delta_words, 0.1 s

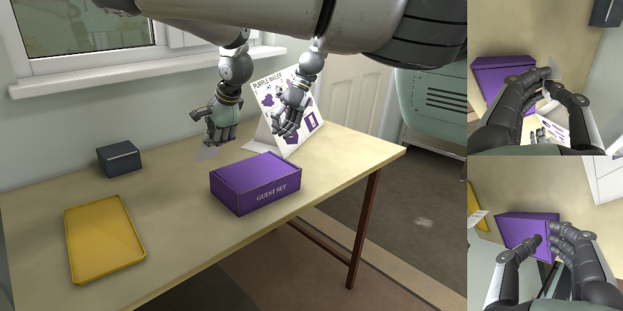R 141 396 932, -42 88 -22, 73 47 50, 9, tips 0 -14 145, 23 14 146, 0 12 147, -23 14 147. L -60 348 771, -27 89 37, -50 -46 74, 0, tips 0 6 144, 23 1 144, 0 -7 147, -23 -3 144. Base. Camera 544, -1 46 89, 100 2 0

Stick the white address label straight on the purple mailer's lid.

R right 0 ccw 1 tipleft 1 close 2t500500500i500500500m500499500r500498500 L right 42 down 1 away 28 tipaway 0 open 1t500494497i500500500m500511495r500500500 B500500500
